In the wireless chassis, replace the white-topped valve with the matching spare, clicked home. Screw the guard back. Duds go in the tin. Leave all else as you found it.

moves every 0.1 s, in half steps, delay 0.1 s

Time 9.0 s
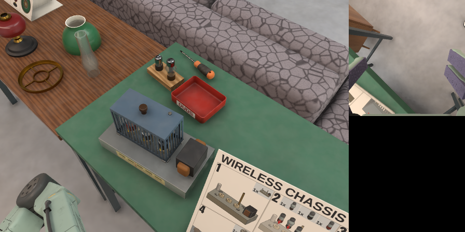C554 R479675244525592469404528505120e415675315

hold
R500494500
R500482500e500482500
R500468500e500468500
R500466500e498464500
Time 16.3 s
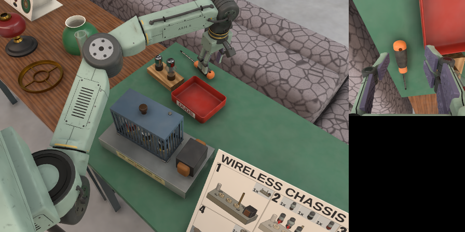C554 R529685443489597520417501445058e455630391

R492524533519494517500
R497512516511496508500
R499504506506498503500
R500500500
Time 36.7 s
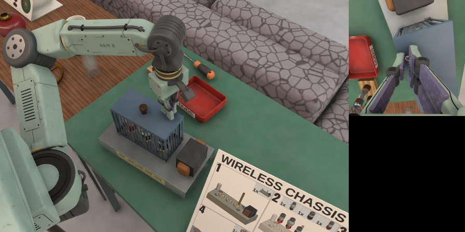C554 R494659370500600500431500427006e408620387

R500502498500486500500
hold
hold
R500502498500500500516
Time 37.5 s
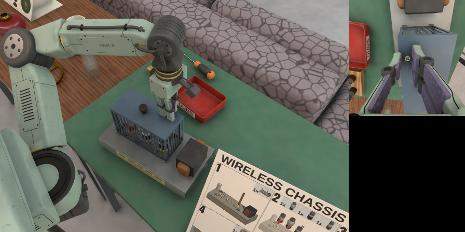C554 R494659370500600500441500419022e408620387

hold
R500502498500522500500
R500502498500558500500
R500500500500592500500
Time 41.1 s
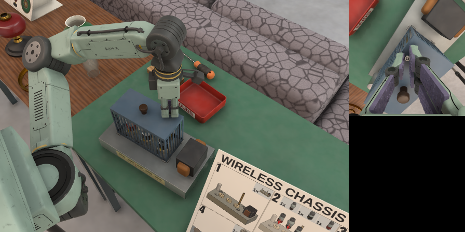C554 R494659370500600500502500400007e414632394

R500502498500438500500e479462480
R500502498500402500500e471444469
R500500498500384500500
R500502498500376500500e484464477
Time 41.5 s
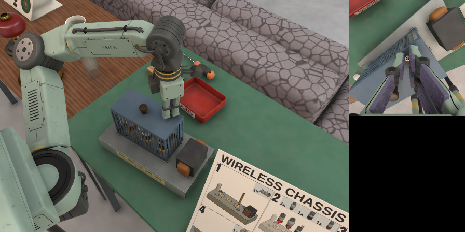C554 R494659370500600500548500412007e409622388

R500502498500372500500e491484490
R500502498500374500500e498500500
R500502498500374500500e502504502
R500502498500374500500e502504502
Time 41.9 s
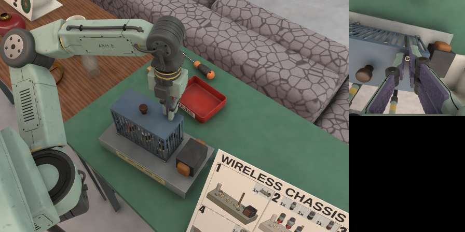C554 R494659370500600500599500484007e408621387

R500502498500374500500e502502502
R500502498500372500500e500502502
R502502498500372500500e502500500
R502502498500376500500e504500501
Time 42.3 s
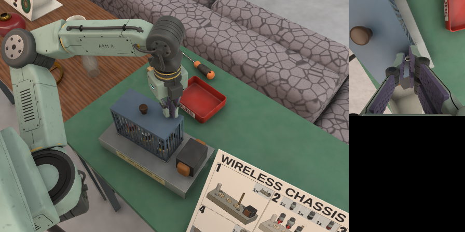C554 R494659370500600500575500566006e408621387

R502502498500372502500e506502503
R502502498498374502500e505506505
R502502500498374500500e502498498
R502502500500374500500e498496498
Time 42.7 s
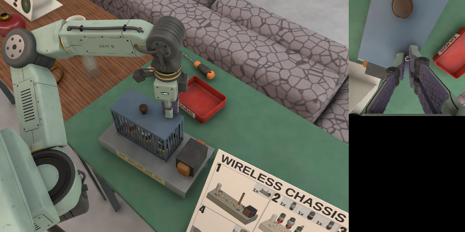C554 R494659369500600500495500600006e408621387

R502502500500372500500e500496498
R502502500500372500500e504500501
R502502500498372500500e504504503
R500502500498372500500e503508505
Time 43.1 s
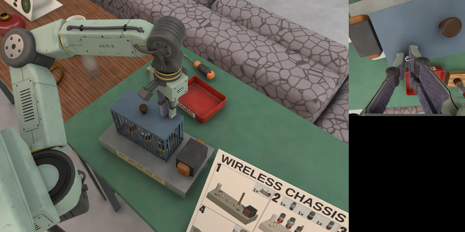C554 R494659370500600501419500558006e409620387

R500502500498374500500e501508504
R500502500498374500500e501508504
R500502500498372500500e496498497
R498502500500378500500e496496497
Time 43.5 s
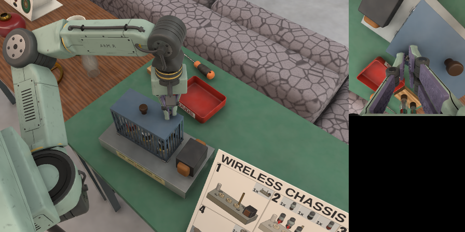C554 R494659370500600500404500472006e409620387

R498502500500386500500e496498497
R498502500500416500500e498504502
R498502498498456500500
hold
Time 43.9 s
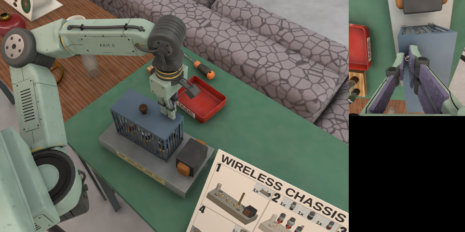C554 R494659370500600500444500417006e408620387

hold
hold
R498502498500500500516
hold
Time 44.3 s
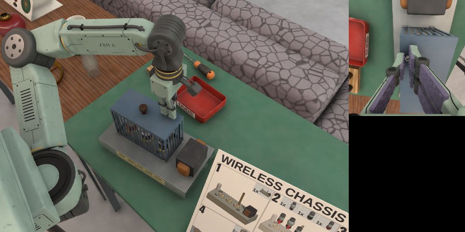C554 R494659370500600500446500416007e408620387

hold
hold
hold
hold
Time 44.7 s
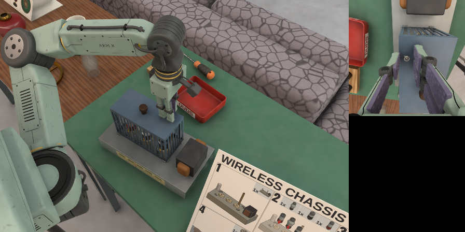C554 R494659370500600500446500416022e408620387

R502500500500524500500
R502500500500564500500
R500500500500598500500
R500498500500616500500e519538521
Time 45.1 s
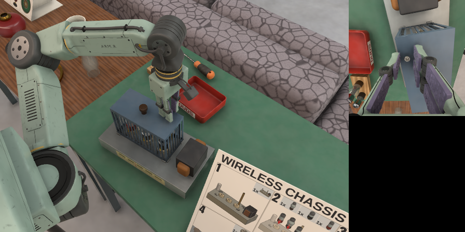C554 R494659370500600500418500442022e411627391

R500498498500624500500e505508505
R500498498500624500500e499490496
R500500500500624500500e502502502
R500500500500626500500e504506503
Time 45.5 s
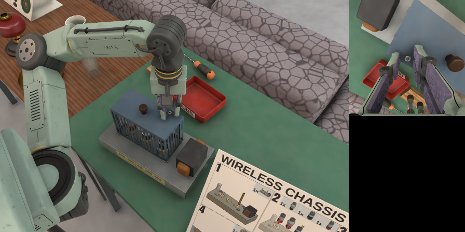C554 R494658370500600500404500527022e412628392

R498502500500626500500e500502500
R498500500500624500500e496494497
R498500500500624500500e498498500
R500500498500626500500e502500500
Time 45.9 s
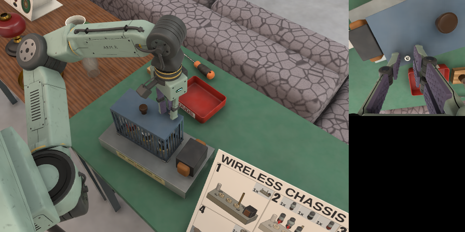C554 R494658370500600500461500592022e412628392

R500500500500626500500e500502500
R500500500500626500500e500504502
R498500500500628500500e498504502
R498500500500626500500e498498500
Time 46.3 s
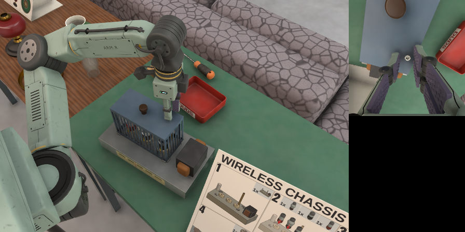C554 R494658369500600500547500588022e413629392

R500500502500628500500e494494497
R500500502500626500500e496496497
R500500502500626500500e502506502
R500500500500626500500e502504502
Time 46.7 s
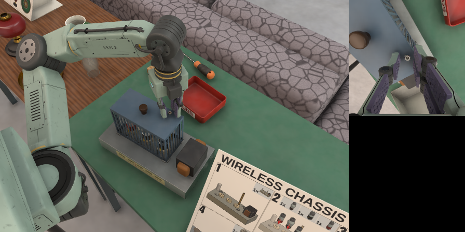C554 R494658370499600500599500517022e412629392

R500500500500624500500e498498500
R500500500500626500500e494494497
R500500502498624500500e496496497
R502502502498626500500e499508504
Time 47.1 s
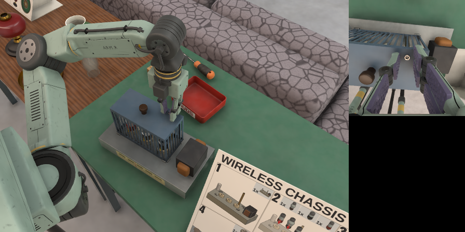C554 R494658370500600500575500433022e412628392

R502502500500620498500e501508504
R502502498500616498500e511520510
R500502500500586500478
R500502500500542500500
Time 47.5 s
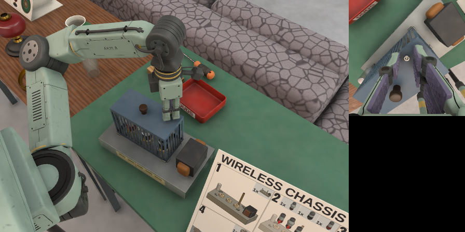C554 R494659370500600500507500400021e414632394

hold
hold
hold
hold
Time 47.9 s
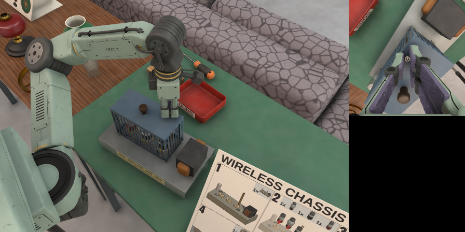C554 R494659370500600500502500400008e414633394

hold
hold
R500500498500478500500
R500500498500438500500e481464483
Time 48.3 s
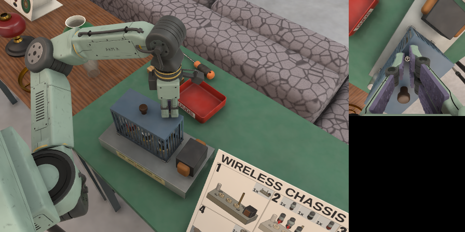C554 R494659370500600500507500400007e414633394

R500500498500402500500e470442471
R500500498500380500500e468432462
R500500498500374500500e478452472
R500500498500376502500e494482489
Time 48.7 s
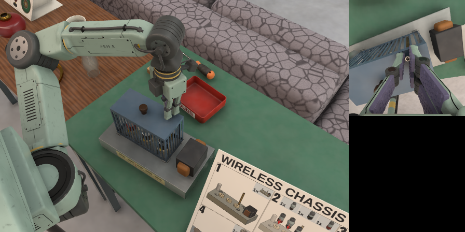C554 R494659370500600500575500434007e408622388

R500500498500376500500e500500500
R500500498500376500500e502500500
R500500498500376500500e497492495
R500500498498376500500e499494496
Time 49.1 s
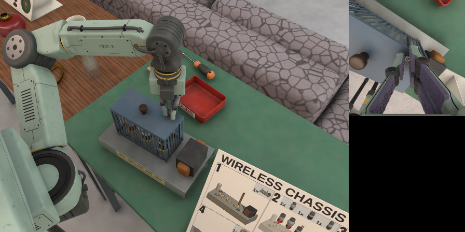C554 R494659370500600500599500516007e408621387

R502500498500374500500e500500500
R502500498500374500500e504504503
R502500498500372500500e504504503
R502500498500376500500e502502502
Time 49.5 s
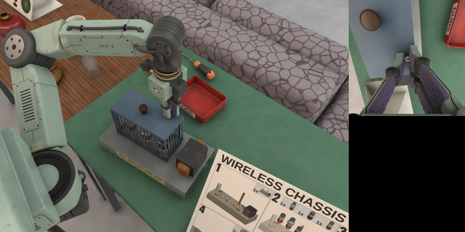C554 R494659370500600500549500587007e408621387

R502500498500374500500e502500502
R502500500500376500500e500500500
R502500500500374500500e500500500
R500500500500376500500e502504502
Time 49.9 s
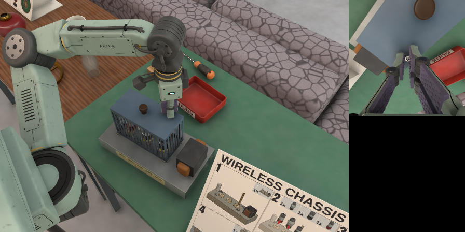C554 R494659370500600500462500593007e409621387

R500500500500374500500e500500500
R500500500500376500500e498498498
R500500500500374500500e498496498
R500500500500374500500e500500500
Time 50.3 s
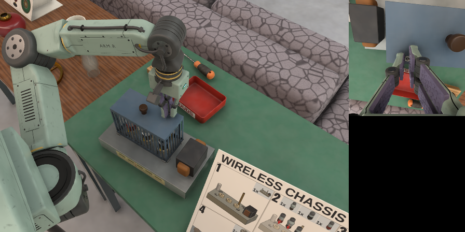C554 R494659370500600500404500528007e409620387

R500500500500374500500e500502502
R500500500500376500500e502504502
R498500500500380500500e501508504
R498500500500386500500e496496497
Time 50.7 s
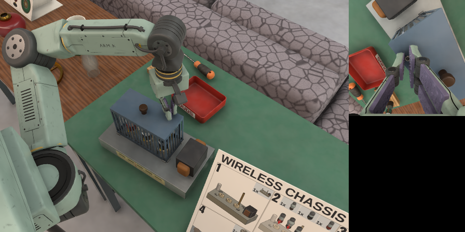C554 R494659370500600500418500443007e409621388

R500500498500416500500e497492495
R500500498500458500500
hold
hold
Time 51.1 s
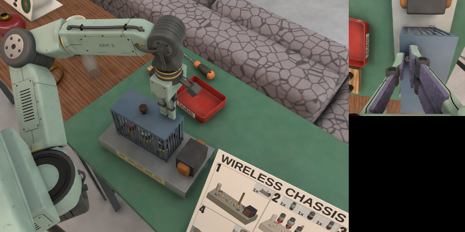C554 R494659370500600500446500416007e408620387

R500500498500500500515
hold
hold
hold
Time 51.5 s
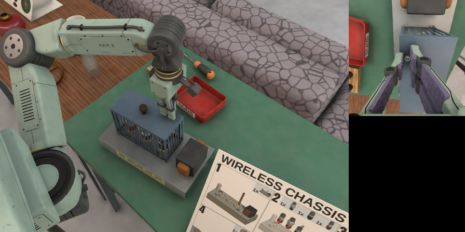C554 R494659370500600500446500416018e408620387

hold
hold
R500500500500508500500
R500500500500542500500
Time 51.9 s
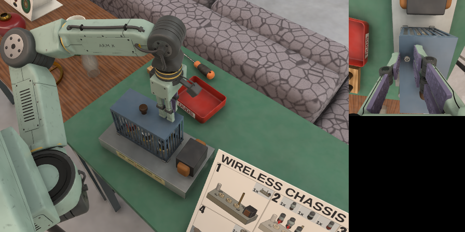C554 R494659370500600500444500417022e408620387

R500498500500582500500
R500498500500610500500e524548528
R500498500500620500500e517532517
R500500498500626500500e509514508
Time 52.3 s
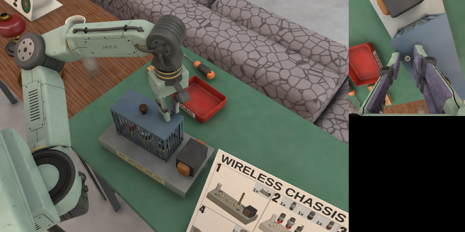C554 R494658370500600500404500473022e412629392

R500500498500624500500e502500500
R500500500500624500500e497490495
R498500500500626500500e497490495
R498500500500624500500e500504502
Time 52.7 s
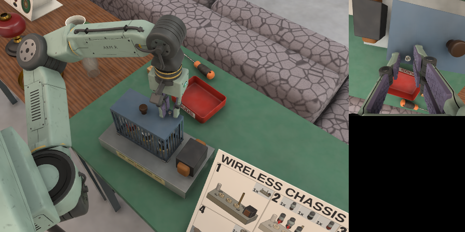C554 R494658370500600500418500557022e412628392

R500500498500626500500e504506503
R500500500500626500500e502500500
R500500500500626500500e496494497
R498500500500624500500e500500500
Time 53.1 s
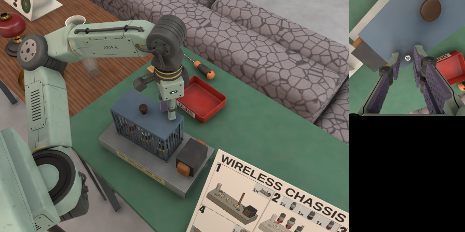C554 R494658370500600499494501600022e412628392

R498500500500626500500e502504502
R500500500500628500500e498502502
R500500500500626498500e498500500
R500500500500626498500e498502500
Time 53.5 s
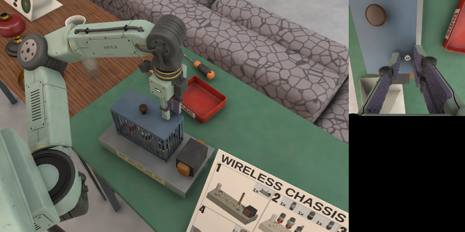C554 R494658369500600500574500567022e412629392

R500500502500626500500e498500500
R500500502500624500500e498496498
R500500502500622500500e496498499
R500500500500624500500e500504502
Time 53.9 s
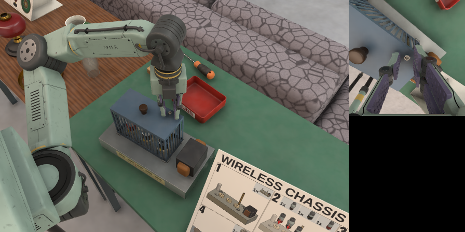C554 R494658370500600500599500484022e412629392

R500500500500626500500e502504502
R500500500500628498500e498500500
R500502502500624498500e496496497
R500502502500618500500e504506503
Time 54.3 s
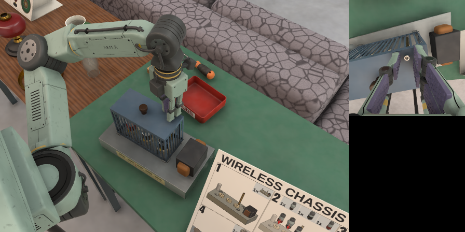C554 R494658370500600500549500413022e412629392

R502502500500604500478e516526513
R502502500500566500500
hold
hold
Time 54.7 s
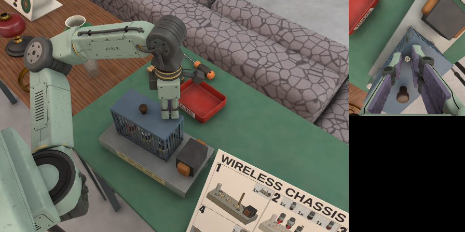C554 R494659370500600500502500400009e414633394

hold
hold
hold
hold
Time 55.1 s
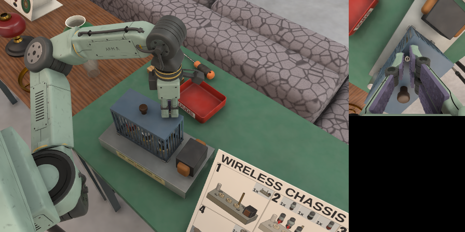C554 R494659370500600500502500400008e414633394

R500500498500494500500
R500500498500458500500e488474488
R500500498500418500500e474452475
R500500498500392500500e469440467
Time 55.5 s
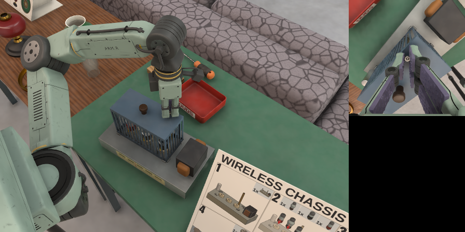C554 R494659370500600500531500405007e412628392

R500500498500380500500
R500500498500376500500e483464479
R500500498500374500500e495488493
R500500498500374500500e502502502
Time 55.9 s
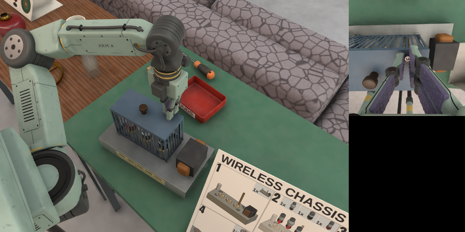C554 R494659370500600500593500462007e408620387

R500500498500376500500e504504503
R500500498500374500500e504504503
R500500498500376500500e506504503
R502500498500374500500e504504503
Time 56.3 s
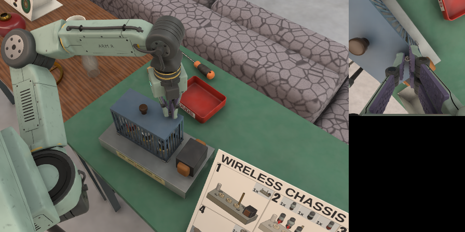C554 R494659370500600500588500548007e408621387

R502500498498372500500e504500501
R502500498498376500500e500496498
R502500498498372500500e498494498
R502500498500376500500e502498500
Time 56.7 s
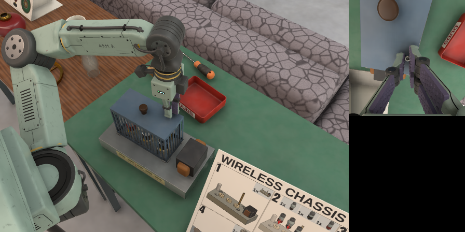C554 R494659370500600500517500599007e408620387

R502500500500374500500e504504503
R502500500500374500500e502504502
R500500500498374500500e500502500
R500500500498374500500e500500500
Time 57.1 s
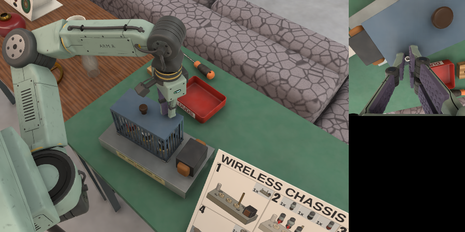C554 R494659370500600500433500574007e409621387

R500500500500376500500e500500500
R500500500500374500500e502504502
R500500500500374500500e503508505
R500500500500376500500e498498500
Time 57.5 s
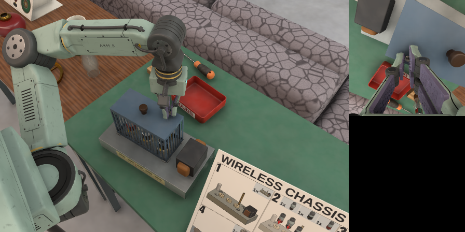C554 R494659370500600500400500494007e409621388

R500500500500376500500e497494495
R500500500500380500500e497494495
R500500500500396500500e496496497
R500500498500434500500
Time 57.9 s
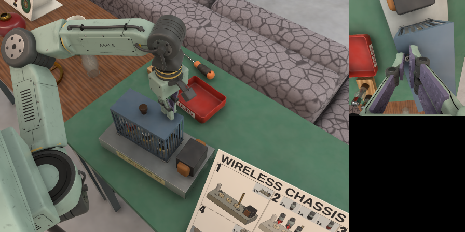C554 R494659370500600500437500423007e408620387

hold
hold
hold
R500500498498502500515
hold
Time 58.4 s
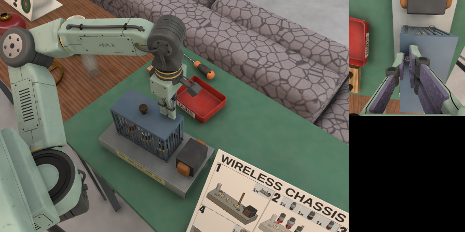C554 R494659370500600500446500416007e408619386

hold
hold
R500502500500500500500
hold
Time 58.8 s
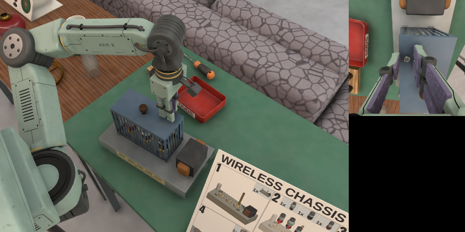C554 R494659370500600499446500416022e408619386

R500500500500522500500
R500498500500562500500
R502498500500598500500
R500498500500618500500e522544526
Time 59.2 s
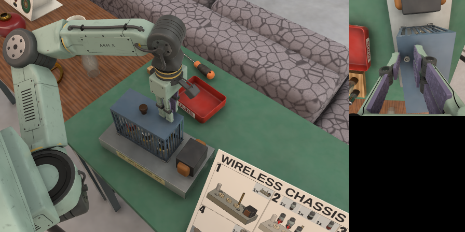C554 R494658370500600500425500434022e411626391

R500498500500624500500e511518510
R500498498500622500500e500496498
R500500498500624500500e504502501
R500500500500624500500e502504502
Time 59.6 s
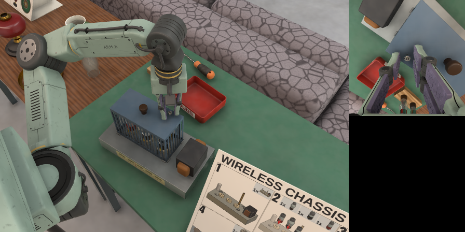C554 R494658370500600500401500517022e412628392

R498500500500626500500e498500500
R498500500500626500500e494494497
R498500498500624500500e500504502
R500500500500626500500e501506504
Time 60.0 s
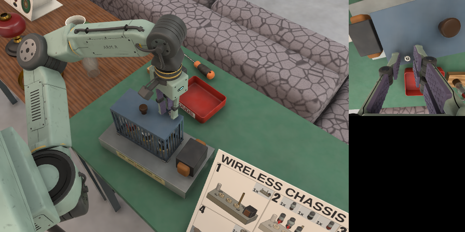C554 R494658369500600500451500587022e412628392

R500500500500626498500e498504502
R500500500500628500500e496494497
R498500500500626500500e495492495
R500500500500626500500e500500500
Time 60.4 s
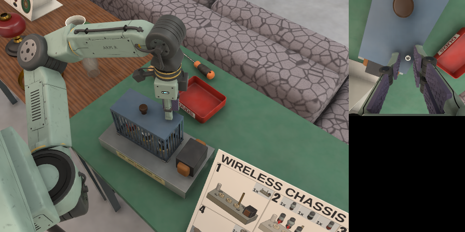C554 R494658369500600500538500593022e412628392

R500500502500626500500e502506502
R500500502500626500500e500504502
R500500502500624500500e498500500
R500500500500624500500e498498500
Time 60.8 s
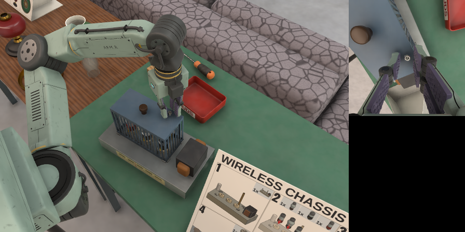C554 R494658370500600500596500528022e412629392

R500500500500624500500e498500500
R500500500500626500500e498500500
R500500502500626500500e498500500
R500502502500624500500e500502502
